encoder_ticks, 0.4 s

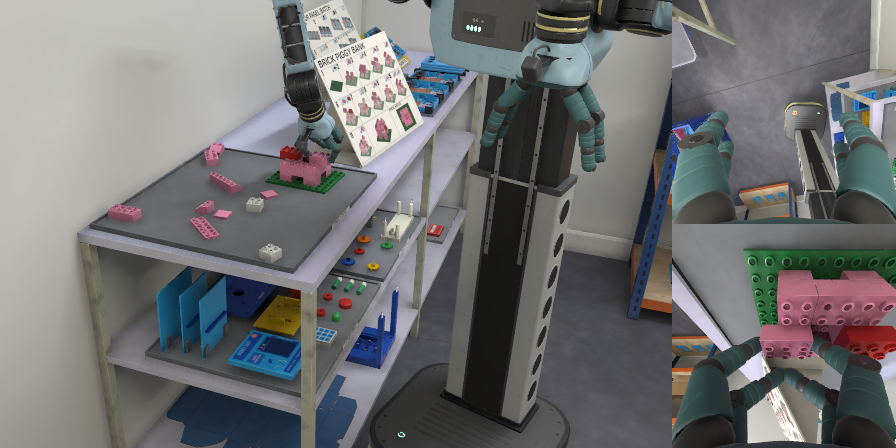R joints -19 105 -62 123 65 -42 115, 23 -457 84, -49 -10 -86, 23 -97 -1, 42, tips 18 -27 130, 19 32 131, -19 6 125, -19 -6 125. L joints 106 48 -94 91 -79 98 -47, 505 238 409, 0 0 -100, 0 -100 0, 112, tips 19 66 131, 19 -66 131, -19 -66 131, -19 66 131. Torso joints 839. Base. Camera 1358 523 728, -73 -51 -45, -58 81 2
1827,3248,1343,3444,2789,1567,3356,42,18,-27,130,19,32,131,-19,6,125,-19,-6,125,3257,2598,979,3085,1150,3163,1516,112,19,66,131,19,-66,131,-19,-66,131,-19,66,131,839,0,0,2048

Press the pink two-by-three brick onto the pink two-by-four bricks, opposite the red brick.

1827,3249,1341,3448,2786,1566,3361,67,18,-42,130,19,44,131,-19,31,130,-19,-31,130,3258,2599,979,3086,1150,3164,1517,112,19,66,131,19,-66,131,-19,-66,131,-19,66,131,839,0,0,2048
